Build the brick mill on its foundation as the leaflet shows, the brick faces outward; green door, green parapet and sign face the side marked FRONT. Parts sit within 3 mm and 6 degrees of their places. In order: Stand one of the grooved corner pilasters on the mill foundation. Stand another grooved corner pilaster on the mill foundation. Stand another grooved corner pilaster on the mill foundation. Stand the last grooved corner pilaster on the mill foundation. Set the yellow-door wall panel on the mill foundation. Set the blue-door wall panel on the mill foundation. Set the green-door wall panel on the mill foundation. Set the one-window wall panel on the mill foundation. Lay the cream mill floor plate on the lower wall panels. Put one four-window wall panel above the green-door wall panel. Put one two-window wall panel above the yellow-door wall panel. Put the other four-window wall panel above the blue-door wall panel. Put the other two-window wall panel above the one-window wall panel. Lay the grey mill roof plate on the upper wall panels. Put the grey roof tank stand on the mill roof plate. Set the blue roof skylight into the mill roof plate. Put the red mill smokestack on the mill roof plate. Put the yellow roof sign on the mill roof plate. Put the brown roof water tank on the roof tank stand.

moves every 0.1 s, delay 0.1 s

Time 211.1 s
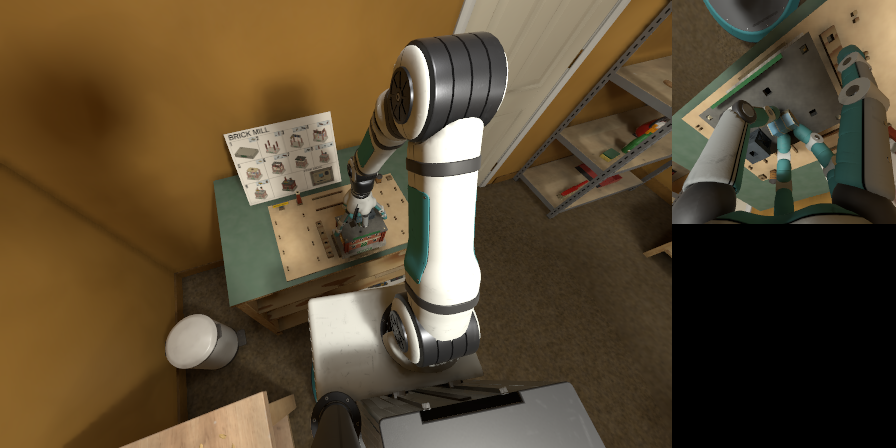C560 R521696369502600499461502592026t500478647i591470645m513517646r488516647l410471645e533546317

Rt500495500i503499499m503504500r496505500l497499499
Rt500493499i512496493m504505500r494507499l488496493
R501496499t500495500i512496492r496506500l487496492
R501491499t500498500i509497494m501502500r498503500l487496492
R501484500i510497491l489497492
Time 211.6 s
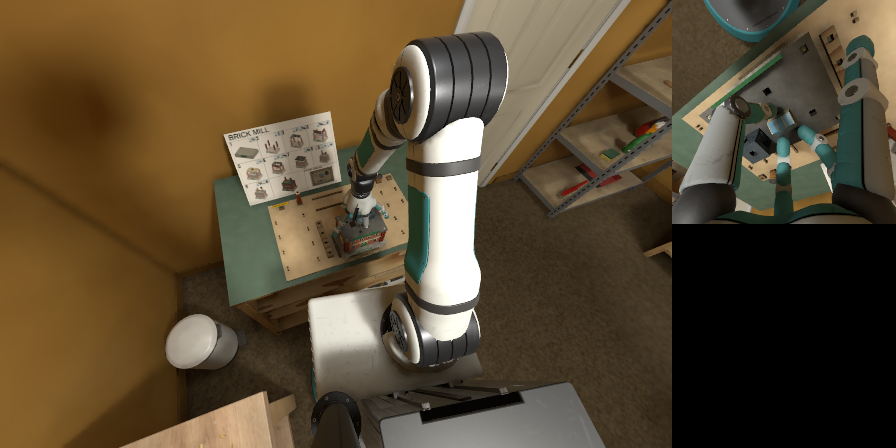C560 R521695368502600499461502592040t500472647i601467639m516522646r483522646l400467639e534545316

R499479501l491497493
R493478505i509497492r501500500l494498494
R486482510l496498496
R477491517
R468499522500501500500i503499498
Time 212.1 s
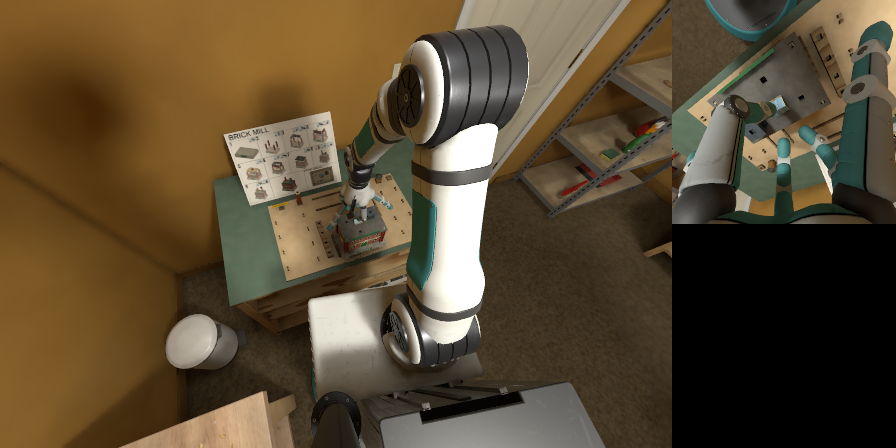C560 R516685372502600499461501592040t500471647i608464633m516522646r484523646l388464630e532543313

R463506526i503499498
R460510527501501501500i503499497
R460512527
R461513528i502500498
R461515528
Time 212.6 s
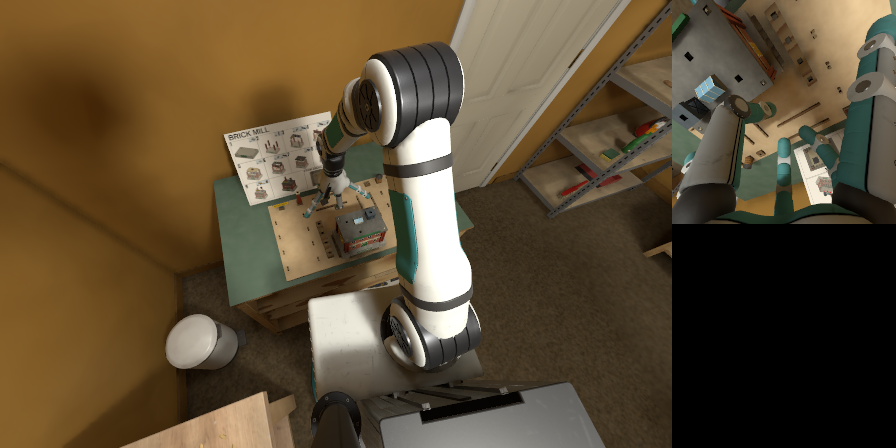C560 R495690386502600500463501593040t500471647i610464631m516522646r484523646l388463629e521554323

R461515528501501501500i503499497
R461515527501501502500
R461515527
R462515526501501501500i503499497
R465516524
